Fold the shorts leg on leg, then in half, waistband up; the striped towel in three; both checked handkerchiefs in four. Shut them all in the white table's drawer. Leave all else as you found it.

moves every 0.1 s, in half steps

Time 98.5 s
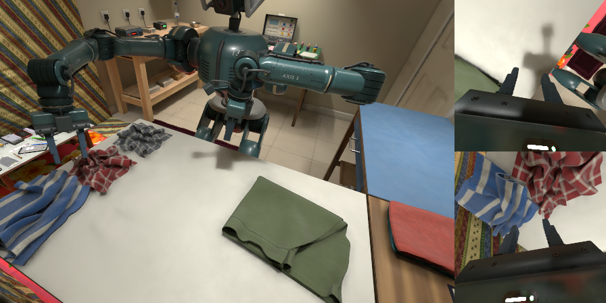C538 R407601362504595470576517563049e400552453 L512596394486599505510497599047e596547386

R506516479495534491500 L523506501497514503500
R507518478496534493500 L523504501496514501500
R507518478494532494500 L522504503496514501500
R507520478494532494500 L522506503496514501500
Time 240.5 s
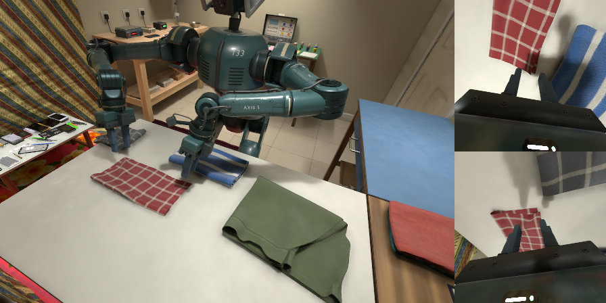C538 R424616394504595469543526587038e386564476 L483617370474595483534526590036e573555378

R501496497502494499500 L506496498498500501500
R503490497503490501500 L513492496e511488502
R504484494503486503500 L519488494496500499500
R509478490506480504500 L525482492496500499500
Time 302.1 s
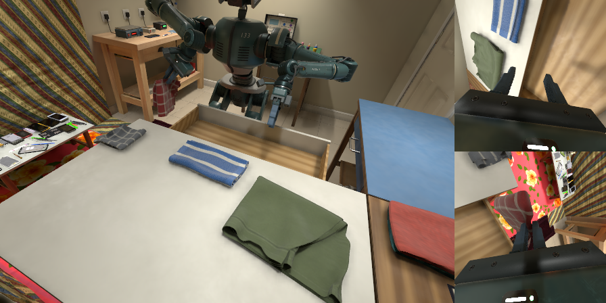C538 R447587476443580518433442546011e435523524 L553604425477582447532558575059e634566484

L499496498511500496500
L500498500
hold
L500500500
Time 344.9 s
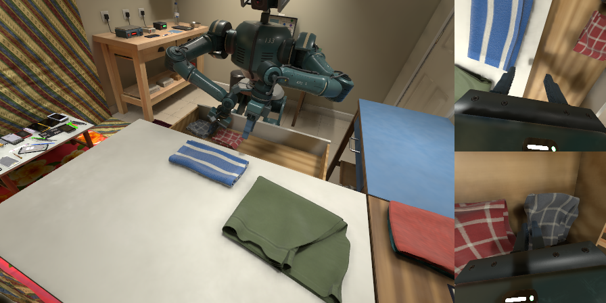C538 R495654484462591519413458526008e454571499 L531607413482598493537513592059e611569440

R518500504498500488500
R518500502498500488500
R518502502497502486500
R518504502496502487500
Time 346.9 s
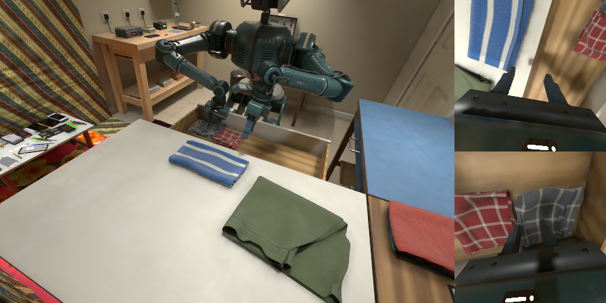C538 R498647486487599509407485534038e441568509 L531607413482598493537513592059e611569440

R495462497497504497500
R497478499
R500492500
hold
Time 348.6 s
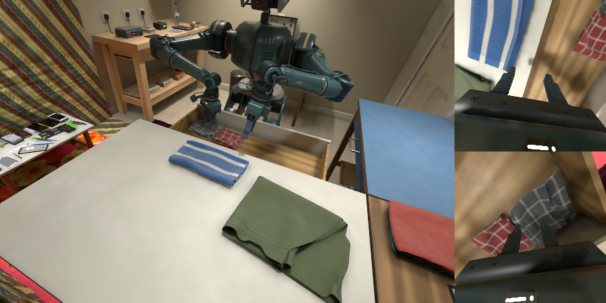C538 R492641484494600504444493582038e433566519 L531607413482598493537513592059e611569440

R489498498496536499500
R489500498494536500500
R489500498494538500500
R489500498494538502500e496498508
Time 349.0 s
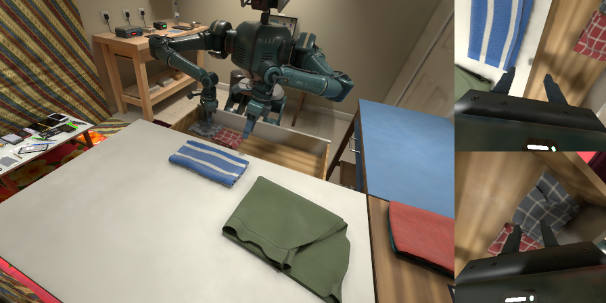C538 R490641484495600502468497595038e431567522 L531607413482598493537513592059e611569440

R489502498495536504500e496496506
R490502495495536504500
R488504496497538503500
R489504498497538503500
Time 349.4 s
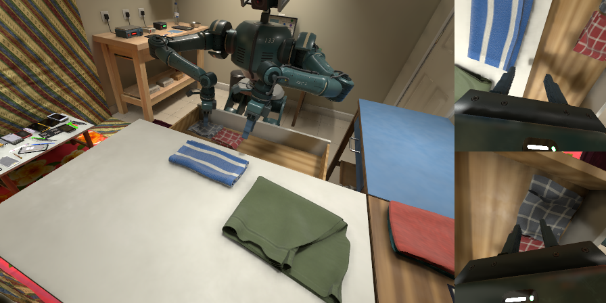C538 R487641483493600500494500600038e431567523 L531607413482598493537513592059e611569440

R489504498495536504500
R490504497495536504500
R489506498495538504500
R489508498495538504500
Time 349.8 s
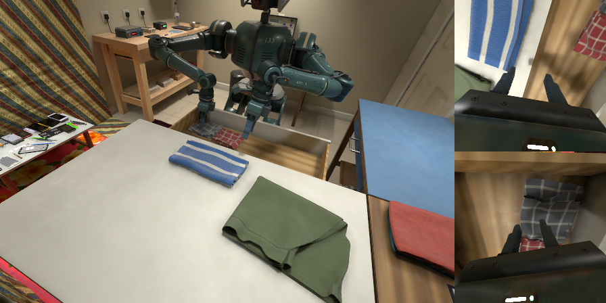C538 R485642482491600499518503598038e430568524 L531607413482598493537513592059e611569440

R490508497495534504500
R490506497497532503500
R493504498499524503500
R495504497498514501500
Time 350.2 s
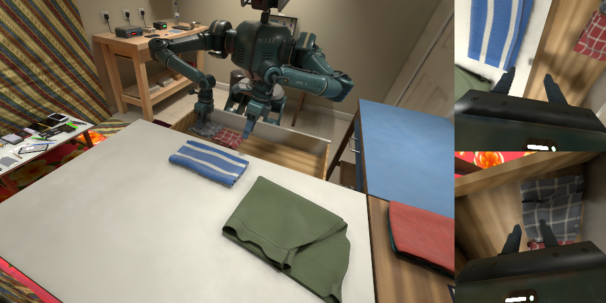C538 R483643482488599499541506591038e430570524 L531607413482598493537513592059e611569440

R497502499498506501500
hold
hold
hold
R496508501
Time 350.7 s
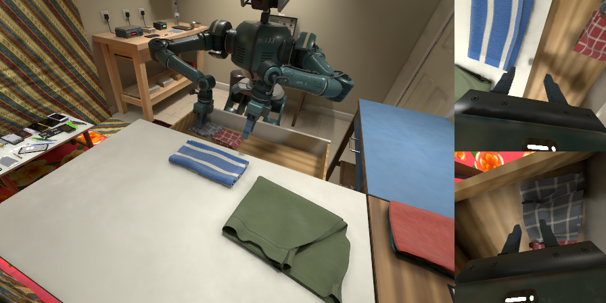C538 R483644482488599498545507589038e430570524 L531607413482598493537513592059e611569440

R491516503503502501500
R482526504503506501500
R480530503503506503500
R482532504503506503500
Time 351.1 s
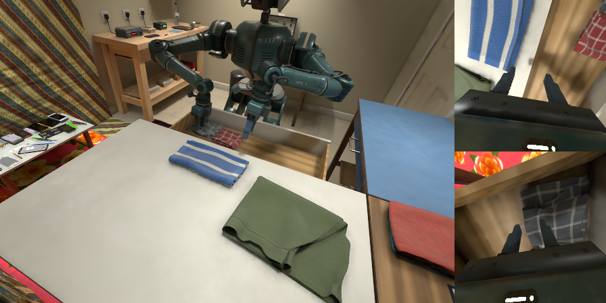C538 R479648482487599500547506588038e430572525 L531607413482598493537513592059e611569440

R489530504503506503500e501506497
R494524502
R499518498
R500514500
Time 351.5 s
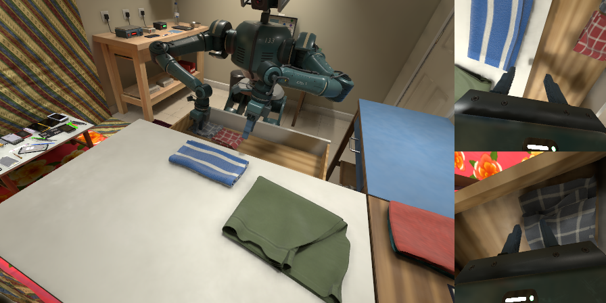C538 R478653483485599502550506587038e431573525 L531607413482598493537513592059e611569440

R500508500
R500504500
hold
hold
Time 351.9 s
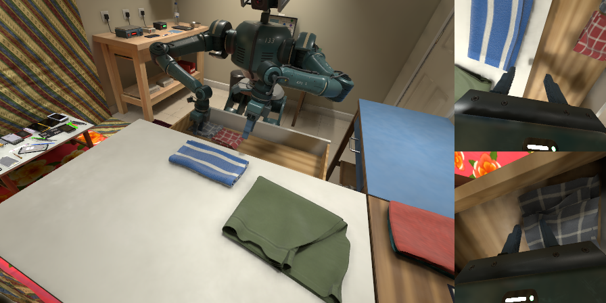C538 R478655483485599502550506587038e431574525 L531607413482598493537513592059e611569440

hold
R500500500500500500496
hold
hold
hold
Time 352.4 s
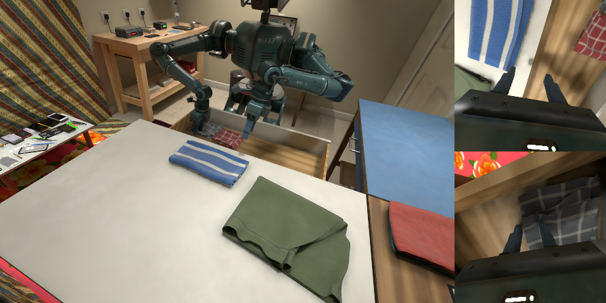C538 R478655483485599502550506587034e431574525 L531607413482598493537513592059e611569440

R499500498500500500496
hold
R499498498500500500496
hold
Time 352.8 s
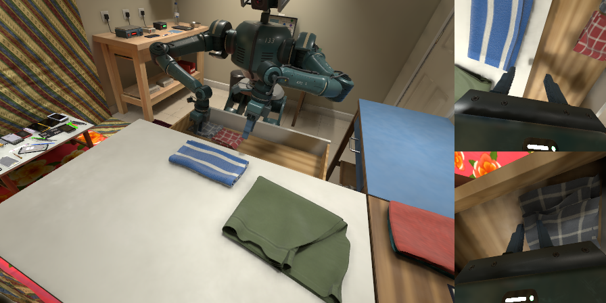C538 R478655483485599502550506587026e431574524 L531607413482598493537513592059e611569440

R500500500500500500496
hold
R500500500500500500496
hold
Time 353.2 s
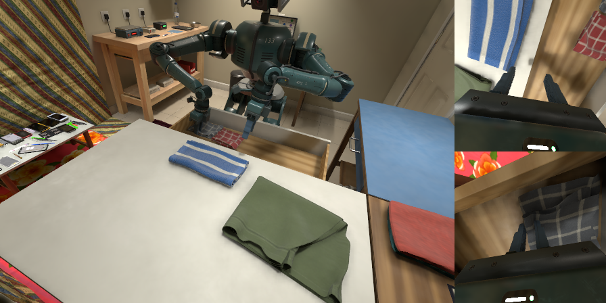C538 R478655483485599502550506587018e431574524 L531607413482598493537513592059e611569440

hold
hold
R500500500500500500496
hold
R500500500500500500497
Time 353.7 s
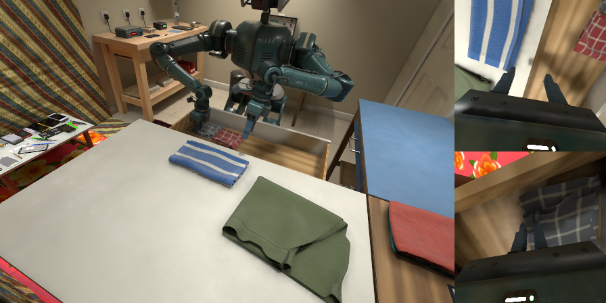C538 R478655483485599502550506587014e431574524 L531607413482598493537513592059e611569440

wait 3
R500500500500500500497
R499500498
R499500498500500500497
R500500500500500500506
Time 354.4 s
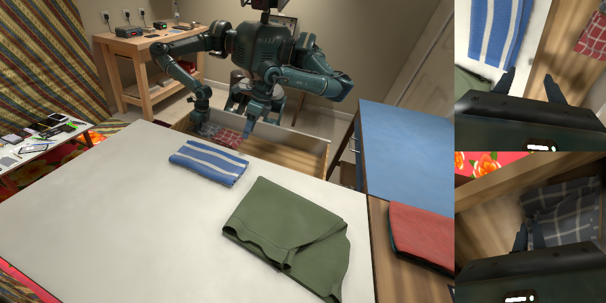C538 R478655482485599502550506587011e431574524 L531607413482598493537513592059e611569440

R500500500
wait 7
R500498500
R498496501
R497490503
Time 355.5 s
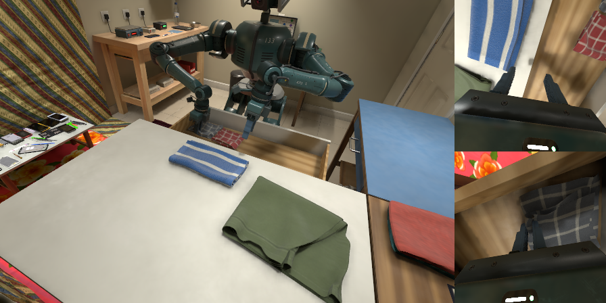C538 R478654482485599502550506587011e431574525 L531607413482598493537513592059e611569440

R495488504500502500500
R495488504
R493490504500502500500
R492494507500502500500
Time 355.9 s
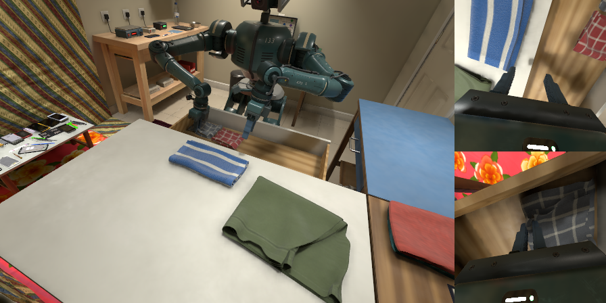C538 R477652483485599502551506586011e430573526 L531607413482598493537513592059e611569440

R490498508502504499500
R488500508
R487502506500504500500
R488502508
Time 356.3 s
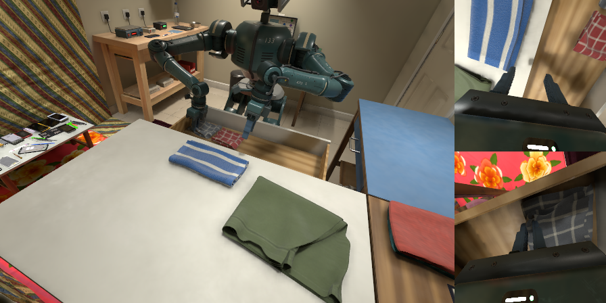C538 R474652485486599503553505585011e428572529 L531607413482598493537513592059e611569440

R488502508500502500500
R489502506500502500500
R493502504
hold
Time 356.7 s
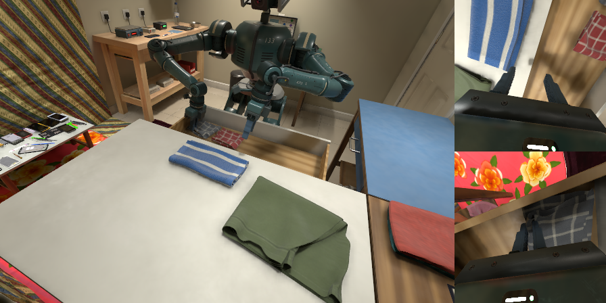C538 R472652486486599503554505584011e427572531 L531607413482598493537513592059e611569440

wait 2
R499502498
R499506498
R502508499
R502508499
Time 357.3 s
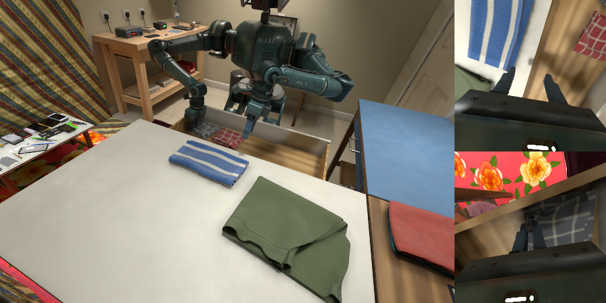C538 R472653486486599503554505584011e428573531 L531607413482598493537513592059e611569440

R502508499
R500508500
hold
hold
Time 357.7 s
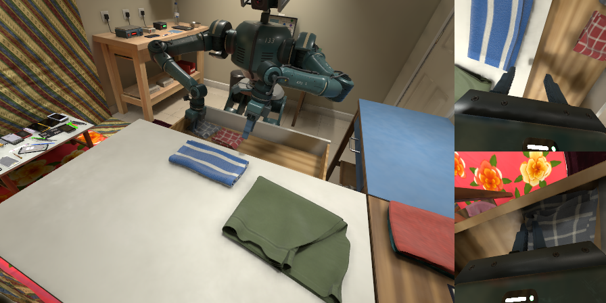C538 R472655486485599503554505584011e428573530 L531607413482598493537513592059e611569440

hold
R501500502500500500510
R501500502500500500519
hold
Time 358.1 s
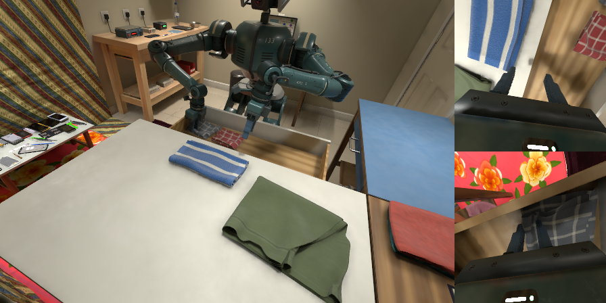C538 R472655486485599503554506584024e428573530 L531607413482598493537513592059e611569440

hold
hold
R500500500500500500504
hold
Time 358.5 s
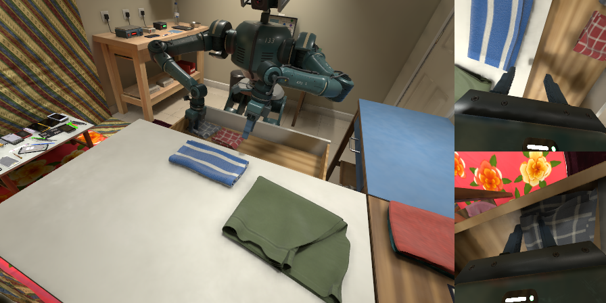C538 R472655486485599503554505584034e428573530 L531607413482598493537513592059e611569440

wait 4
R500498500
hold
R500494500
R502490499
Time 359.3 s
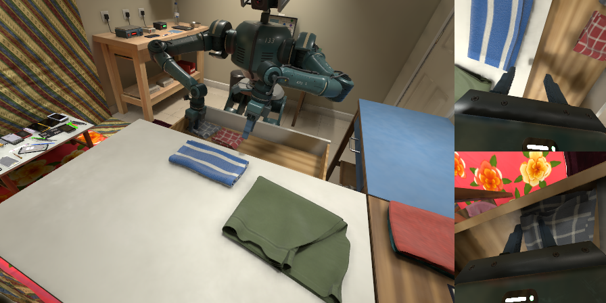C538 R472654486485599503554505584034e428573531 L531607413482598493537513592059e611569440

R502486499
R500482500
R500478500
R499474498500500500503
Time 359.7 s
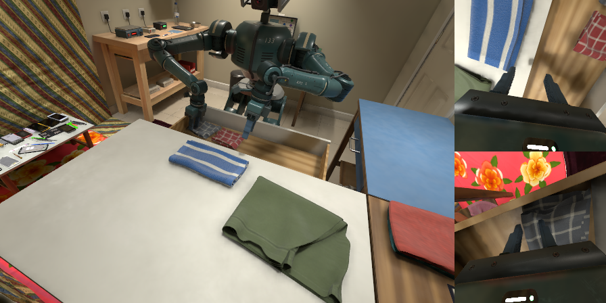C538 R473650486485599503554506584034e427572531 L531607413482598493537513592059e611569440

R501468497
R503462497500500500505
R504458494500498500500
R506454487497496499504
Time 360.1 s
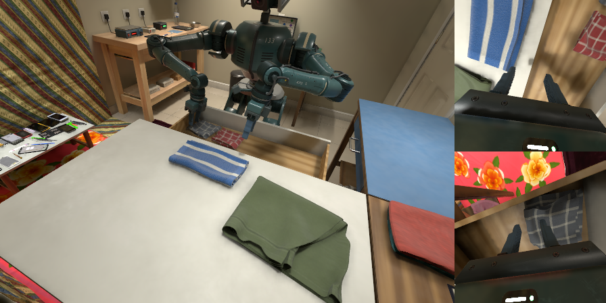C538 R473643485486599503553506584039e427568531 L531607413482598493537513592059e611569440

R510446473495496497500e501470491
R512442462495496497503
R514440449493494498500 L499502498
R516442442493494498504 L499502496
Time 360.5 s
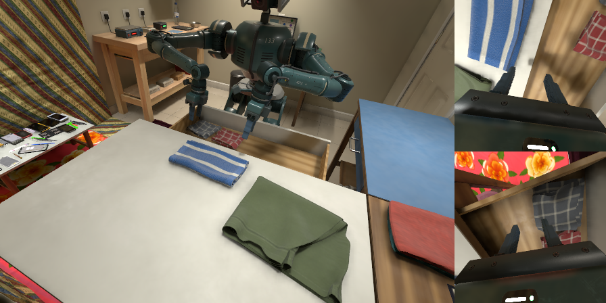C538 R476630477487599497550509586049e428563528 L531607413482598493537513592059e611569440

R517450437495494497500 L497504492500502500500
R518458435495494497500 L497506491
R516466429495494497500 L496510487500502500500
R516472423497494497504 L495512485500502500500
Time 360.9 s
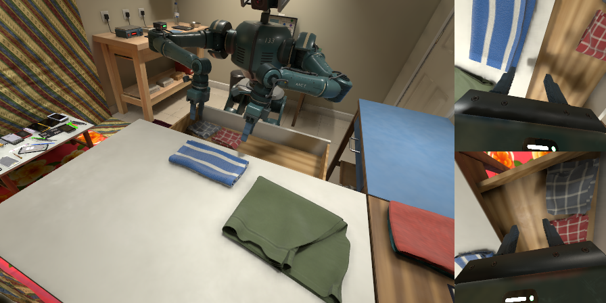C538 R479621463490599494547511588053e432559520 L530609411482598493538513591059e610569440

R518474409498494494500 L494512483502504499500
R519476401496494495500 L494514481
R518480399496494495500 L492514482500502500500
R515484400497494497504 L494514481500502500500
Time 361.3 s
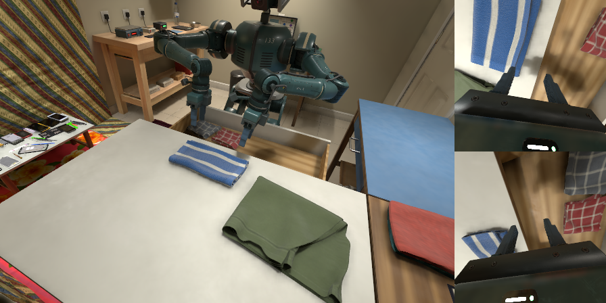C538 R483616442494599492543510590057e441558509 L528612407482598494540512591059e607570440

R513488407497494497500 L494512481500504500500
R508494419497496497500 L494512481500504500497
R505498433 L492512482500504500500
R502504444497498499500 L494512481502502499500
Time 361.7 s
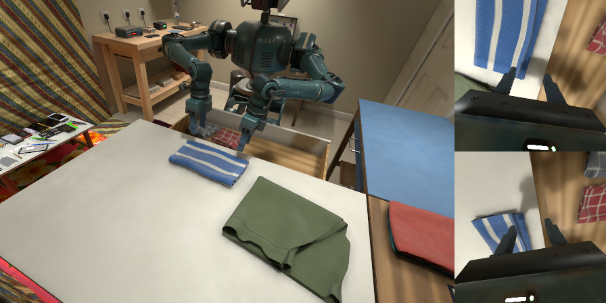C538 R485615426496600491541510591058e452559499 L527614403482598496543512590056e604571440

R502508455 L494512481502502499500
R500510462 L494512481500502500500
R499510471 L492512482500504500500
R499510477 L492512484
